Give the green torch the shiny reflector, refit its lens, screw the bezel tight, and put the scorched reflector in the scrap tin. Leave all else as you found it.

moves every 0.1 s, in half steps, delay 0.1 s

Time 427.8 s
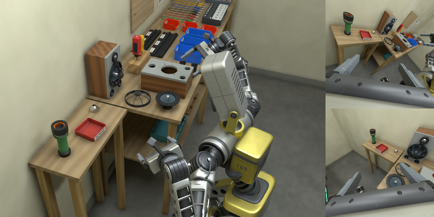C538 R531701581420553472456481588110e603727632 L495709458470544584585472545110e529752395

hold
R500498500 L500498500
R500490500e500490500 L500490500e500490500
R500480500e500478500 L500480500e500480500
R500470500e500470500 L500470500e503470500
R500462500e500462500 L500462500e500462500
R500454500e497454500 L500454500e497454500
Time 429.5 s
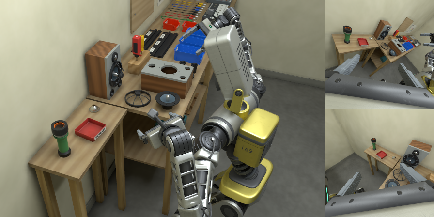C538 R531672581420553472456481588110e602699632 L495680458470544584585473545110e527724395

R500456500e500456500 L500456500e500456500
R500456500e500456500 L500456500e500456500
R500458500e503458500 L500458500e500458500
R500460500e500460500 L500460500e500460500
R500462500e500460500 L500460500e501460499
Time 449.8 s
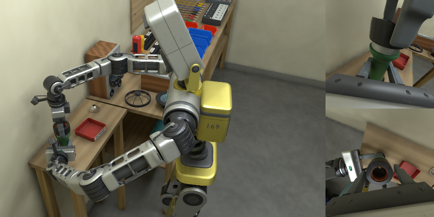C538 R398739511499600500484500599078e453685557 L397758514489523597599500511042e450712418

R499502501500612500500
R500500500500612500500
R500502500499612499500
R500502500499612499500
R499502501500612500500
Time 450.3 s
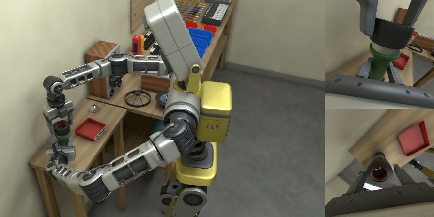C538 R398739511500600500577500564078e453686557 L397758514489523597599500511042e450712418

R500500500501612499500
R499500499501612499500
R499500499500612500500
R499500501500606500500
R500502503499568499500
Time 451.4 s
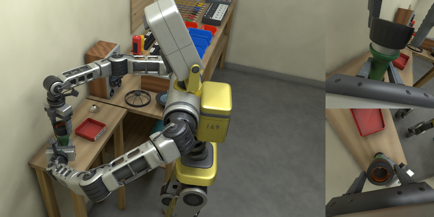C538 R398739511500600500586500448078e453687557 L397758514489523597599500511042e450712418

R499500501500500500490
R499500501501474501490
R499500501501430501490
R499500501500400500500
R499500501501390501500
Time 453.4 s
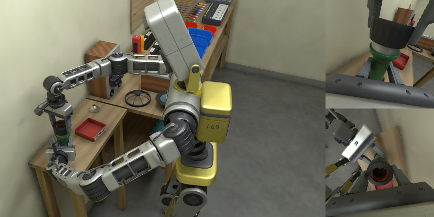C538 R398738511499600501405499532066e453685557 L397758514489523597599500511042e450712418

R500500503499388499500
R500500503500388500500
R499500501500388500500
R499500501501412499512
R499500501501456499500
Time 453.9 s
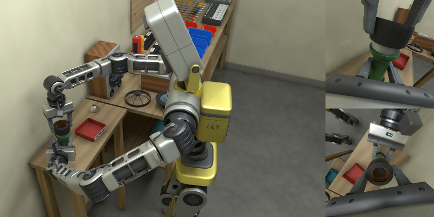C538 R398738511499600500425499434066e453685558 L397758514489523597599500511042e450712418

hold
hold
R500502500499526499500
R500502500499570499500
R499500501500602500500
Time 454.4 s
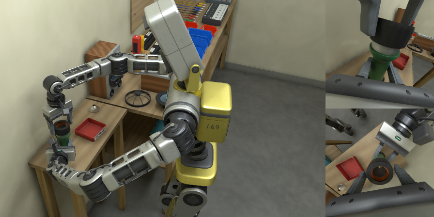C538 R398738511500600500434500425078e453685557 L397758514489522597599500511042e450712418

R500500500500610500500
R500500500500612500500
R499502499500612500500
R499502499500612500500
R500500500500612500500
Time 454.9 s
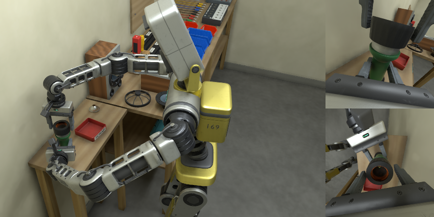C538 R398738511500600500401500515078e453685557 L397758514489522597599500511042e450712418

R499500501499612499500
R499500501499612499500
R500502500501614499500
R500500500501614499500
R499500499500612500500
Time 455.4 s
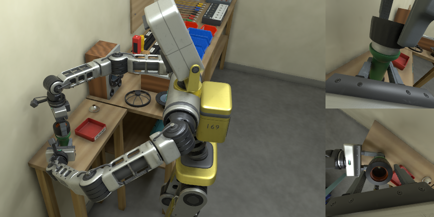C538 R398738511500600500463500593078e453685557 L397758514489522597599500511042e450712418

R499500501500612500500e500508500 Le501500501
R499502501500612500500
R500502500500612500500
R500502500500612500500
R500500500499612499500
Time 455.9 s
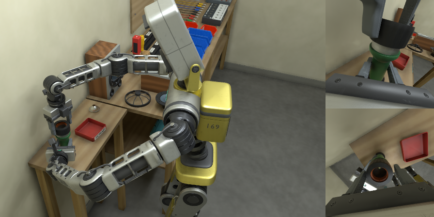C538 R398738511499600500570500572078e453686557 L397758514489522597599500511042e450712418

R499500501499612499500
R499500501501612499500
R499502499501614499500
R499500499500614500500
R500500500500588500500
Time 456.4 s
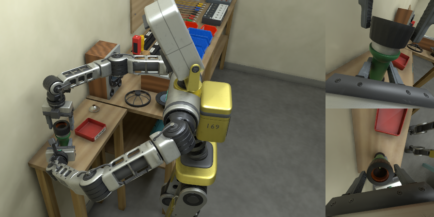C538 R398738511500600500599500486078e453686557 L397758514489522597599500511042e450712418

R499500501500542500500
hold
hold
hold
R500502500499500499460
R500502500499500499460
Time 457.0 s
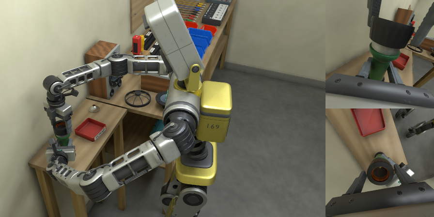C538 R397738511500600500586500448078e453686557 L397758514489522597599500511042e450712418

R500500500500500500460
R499500501500500500490
R499500501500476500490
R499500501501430501490
R499500501501398501500
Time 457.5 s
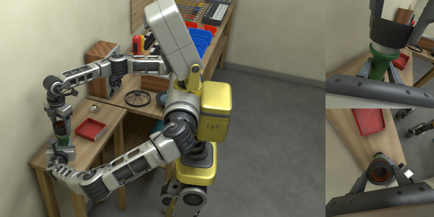C538 R398738511500600500589500454067e453687557 L397758514489522597599500511042e450712418

R499500501500390500500
R499500501500388500500
R499500501500388503500
R499500501499388501500
R497500500499388501500
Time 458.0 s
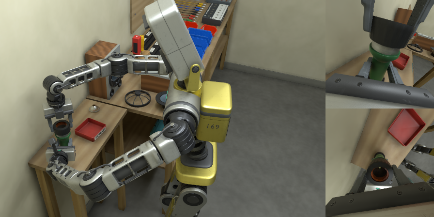C538 R398738511500600500587500550067e453686557 L397758514489523597599500511042e450712418

R499500499500386500500
R500500500499386501500
R500500500499388501500
R500500500499388501500
R500500500500388500500
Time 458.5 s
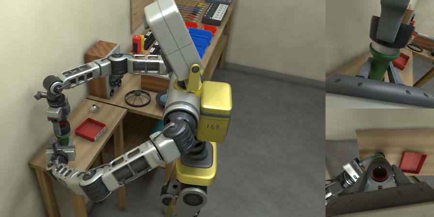C538 R398738511500600500501500600067e453685557 L397758514489523597599500511042e450712418

R499500501500388500500
R499500501499388499500
R499500501499386499500
R500500500500386500500
R500500500500388500500
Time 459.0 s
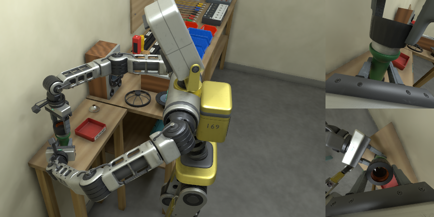C538 R398738511500600500414500551067e453685557 L397758514489523597599500511042e450712418

R499500501499388499500
R499500501499388499500
R499500501500388500500
R499500501500388500500
R499500501500412500511
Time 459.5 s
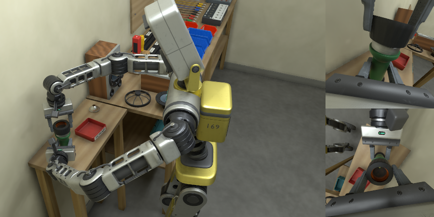C538 R398738511500600500413500451067e453685557 L397758514489523597599500511042e450712418

R499500501500456500500
hold
hold
R500500500500526500500
R500502500499570499500
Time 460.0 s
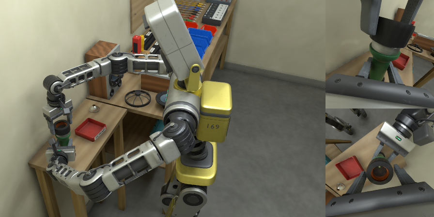C538 R397738511500600500439500421078e453684557 L397758514489522597599500511042e450712418

R500502500499600499500
R500502500501610499500
R500500500501612499500
R499500499500614500500
R497500500500614500500
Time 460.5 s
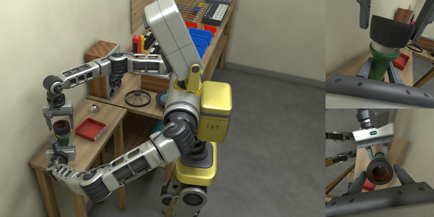C538 R398738511500600500400500494078e453685557 L397758514489522597599500511042e450712418

R499500501500612500500
R500500500500612500500
R500500500500612500500
R500502500499612499500
R500502500499612499500
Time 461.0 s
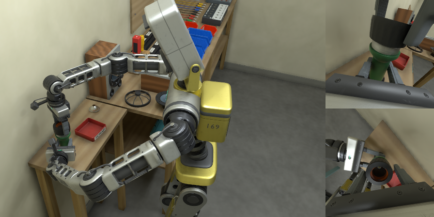C538 R398738511500600500445500583078e453685557 L397758514489522597599500511042e450712418

R499500501500612500500e500508500
R499500499500612500500
R500502500501614499500
R500502500501614499500
R500500500500612500500
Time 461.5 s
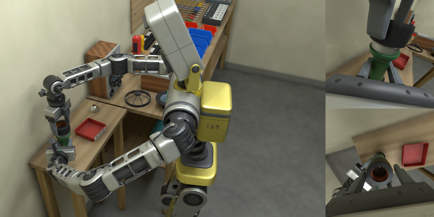C538 R398738511500600500545500590078e453686557 L397758514489522597599500511042e450712418

R499500501500612500500
R499502501499612499500
R499502499499612499500
R500500500500612500500
R500500500501612499500
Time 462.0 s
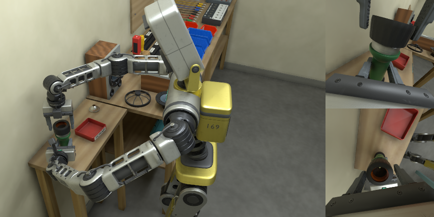C538 R398738511500600500600500507078e453686557 L397758514489522597599500511042e450712418

R499500501500588500500
R497502500500544500500
hold
R500500500
hold
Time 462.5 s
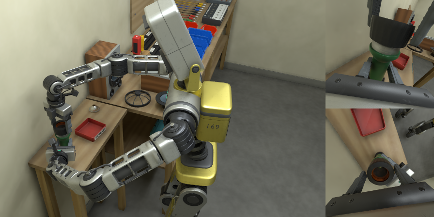C538 R397738511500600500585500448078e453686557 L397758514489522597599500511042e450712418

R500500500
R500500500500500500460
R500502500500500500460
R499502501500500500490
R499502501500500500490
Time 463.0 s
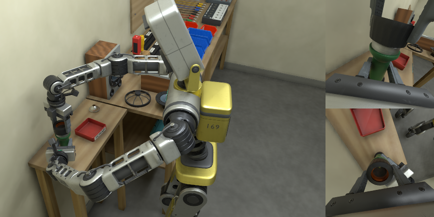C538 R398738511500600500586500448066e453686557 L397758514489522597599500511042e450712418

R499502501500474500490
R499500501500430500500
R499500501500400500500
R499500501500390500500
R499500501500388500500
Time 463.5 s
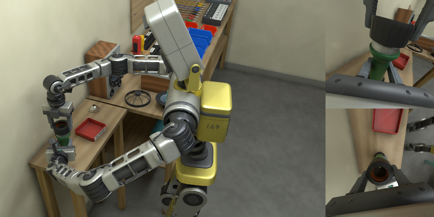C538 R398738511500600500600500510066e453686557 L397758514489522597599500511042e450712418

R500500500500388500500
R500500500500388500500
R500500500500386500500
R499500501500386500500
R499500501500388500500
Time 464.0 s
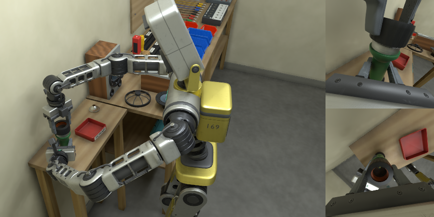C538 R398738511500600500550500586066e453685557 L397758514489522597599500511042e450712418

R500500500500388500500
R500502500499388501500
R499502501499388501500
R499502501500386500500
R499502501500386500500
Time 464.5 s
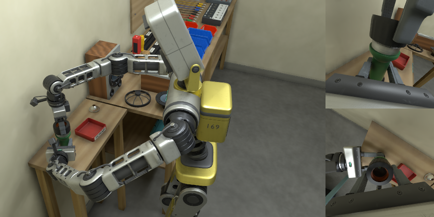C538 R398738511500600500451500587066e453685557 L397758514489523597599500511042e450712418

R499502501500388500500
R499500501500388500500
R499502501500388500500
R499502501500388500500
R499502501500388500500
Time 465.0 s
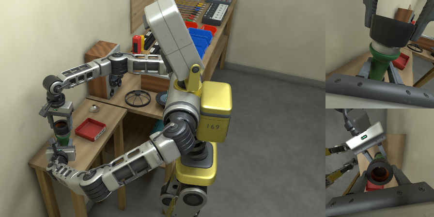C538 R398738511500600500400500501066e453685557 L397758514489523597599500511042e450712418

R499502501500388500500
R499502501500388500500
R499502501500386500500
R499502501500386500500
R499502501500388500500
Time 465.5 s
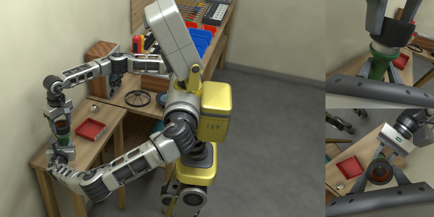C538 R398738511500600500449500414066e453684557 L397758514489523597599500511042e450712418

R499502501500388500500
R499498501500412500500
R499494501500456500500
R499492501
hold
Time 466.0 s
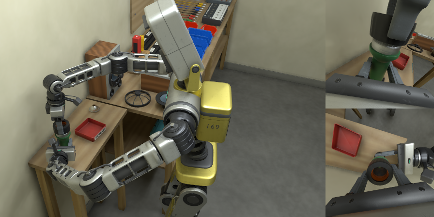C538 R398737511500600500518500402066e453684557 L397758514489522597599500511042e450712418

hold
hold
L500500500500500500500
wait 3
R499492499500504500500 L500500500500500500534
R499482499500510500500
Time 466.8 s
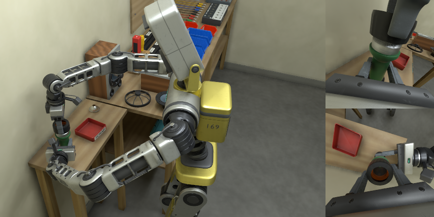C538 R398737511500600500518500402066e453684557 L397758514489523597599500511042e450712418

R500468500500512500500
R501458501500512500500
R508454512500510500500
R517458528500510500500
R531474555500510500500
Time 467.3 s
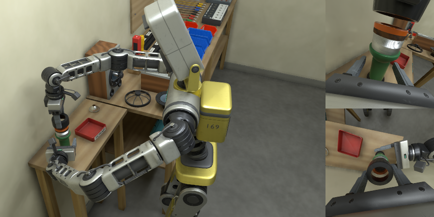C538 R398728512500600500508500400066e454679558 L397758514489523597599500511076e450712418

R545492578499510499500
R550502590499510499500
R553508590499510499500
R553518587501508499500
R550532587501508499500
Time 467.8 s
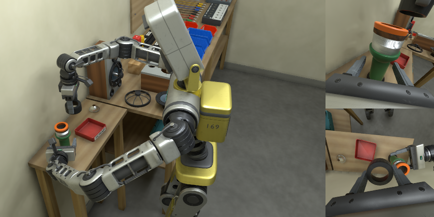C538 R409725532499600500499500400066e459679584 L397758514489523597599500511076e450712418

R547548581500510497500
R543558574499510499500
R538568568500510500500
R535574562500510500500
R534578561501510499500
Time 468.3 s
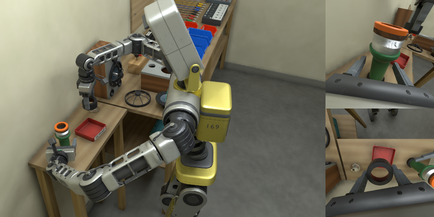C538 R421738553500600500490500401066e472686605 L397758514489523597599500511076e450712418

R533578560500510500500
R534578558500510500500
R533576557500508500500
R529572549500508500500
R522564539500506500500
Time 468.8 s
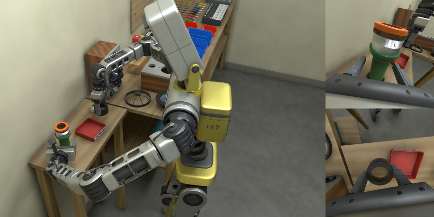C538 R430759569500600500481500402066e485694616 L397758514489523597599500511076e450712418

R513550523
R505538509
R501528501
R500520500
R499510501
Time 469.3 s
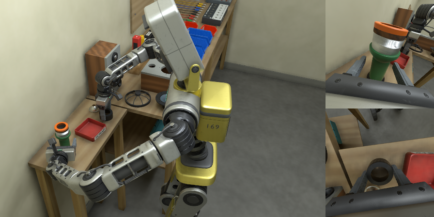C538 R434772575500600500478500402066e489698617 L397758514489523597599500511076e450712418

R500504500500500500516
R500502500
hold
hold
hold
hold
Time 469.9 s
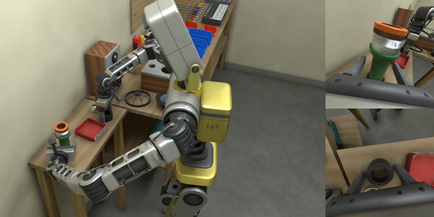C538 R434774575500600500478500402082e489699617 L397758514489523597599500511076e450712418

hold
hold
L500502500497500500500
L500504500
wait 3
R500500500500546500500
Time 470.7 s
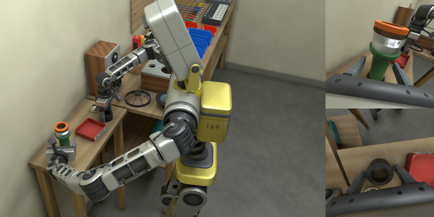C538 R434774575500600500478500402082e489699617 L397759514489524597599500511076e450711418

R500500500500594500500e500500500
R500500500500612500500
R500500500500612500500
R500502500500612500500
R500500500499612499500
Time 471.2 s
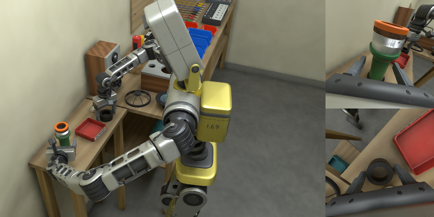C538 R433774575500600500417500444082e489700617 L397759514489524597599500511076e450711418

R500500500499612499500
R500496500500606500500
R499474499497576503500
R497450494491542505490
R488426481488522508500e507472510
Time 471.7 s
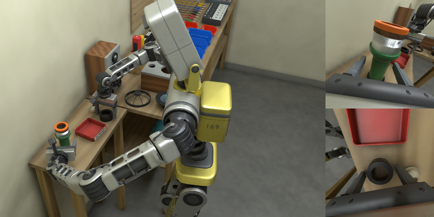C538 R433771575499600499406499533082e491701618 L397759514489524597599500511076e450711418

R478414461490518507500e490472501
R467414443490518507500e469474487
R462420432490516507500e457480477
R459424429491516505500
R458426427491518505500
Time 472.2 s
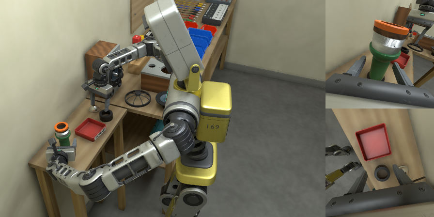C538 R427750564491599490414497550072e486695616 L397759514489524597599500511076e450712418

R457432423491518508500
R454438420491518508500
R452448414490518507500
R447456410490518507500
R446468406491516508500
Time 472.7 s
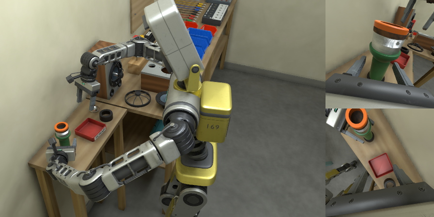C538 R415732542483597484424497564072e472690604 L397759514489524597599500511076e450712418

R445478404491516508500
R446488406490518507500
R449494411491518508500
R459498432490518509500
R472500455491516508500
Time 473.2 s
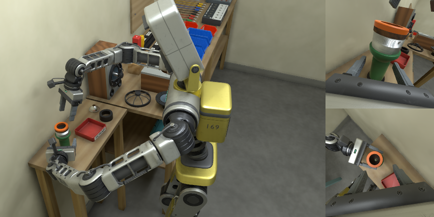C538 R401727517474594479435499576072e459688584 L397759514489524597599500511076e450712418

R487500480494510505500
R495500494
hold
hold
hold
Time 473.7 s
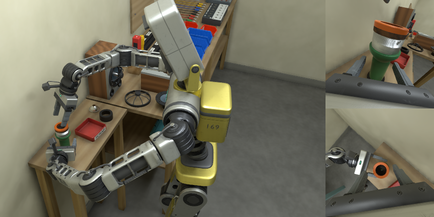C538 R397727511469592478441500581072e458689580 L397759514489524597599500511076e450712418

hold
R500518500
R499536501
R499542501
R499538501
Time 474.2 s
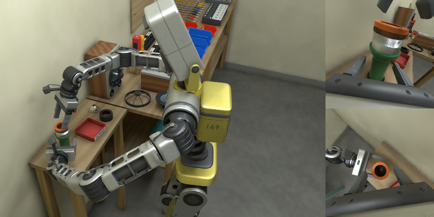C538 R397732511469592478441500581072e458691580 L397759514489524597599500511076e450712418

R500528500
R500520500
R500510500
hold
hold
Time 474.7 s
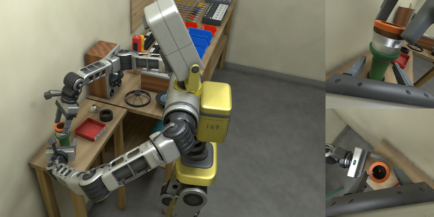C538 R396737511469592478441500581072e458694580 L397759514489524597599500511076e450712418

R500500500500500500480
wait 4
R500500500500500500496
hold
hold
R500494500
R500486500
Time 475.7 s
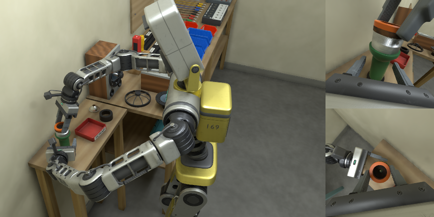C538 R397737511469592477441500581055e458694580 L397759514489524597599500511076e450712418

R500474500
R503468500
R511462501500502500500
R527460503500504500500
R556474505500508500500
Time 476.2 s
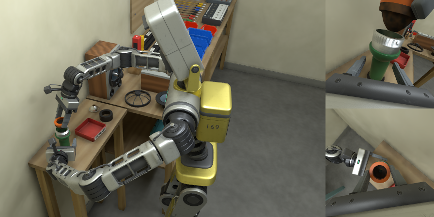C538 R399728511468592478443500582055e458690581 L397759514489524597599500511076e450712418

R580498508500512500500
R578530508500514497500
R565558506500514497500
R547582504501514499500
R530596503500514500500
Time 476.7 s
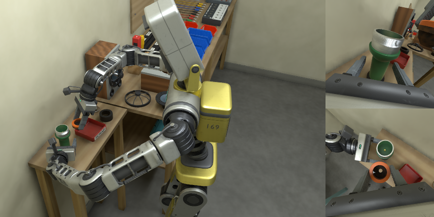C538 R416736513466592482452500588055e462693589 L397759514489524597599500511076e450712418

R521600502499514499500
R520596504500512500500
R517584504500510500500
R513572502500508500500e509528498
R507556502e506518497
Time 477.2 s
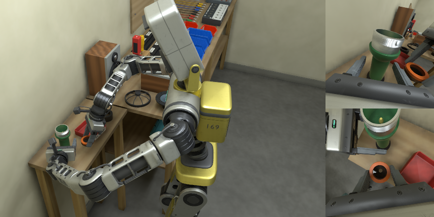C538 R422762514464592486463500593055e466707589 L397759514489524597599500511076e450711418

R503540500e506518497
R503528500
R500518500
R500510500
R500504500500500500513
